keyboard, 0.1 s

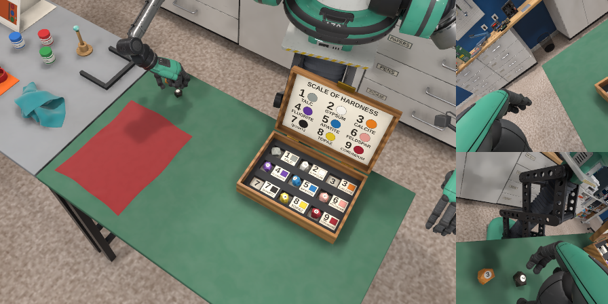R -185 1063 952, -1 100 -1, 99 1 16, 46, tips 15 16 124, 24 77 126, 6 77 125, -10 40 66, -22 39 59. L 486 889 427, -1 100 -1, 49 1 87, 96, tips 15 12 123, 21 -106 124, 4 -106 125, -13 -107 122, -28 -104 102. Base. Camera 1122, 0 84 54, 100 0 0

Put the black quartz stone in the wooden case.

R> d5 f9 w1 x10
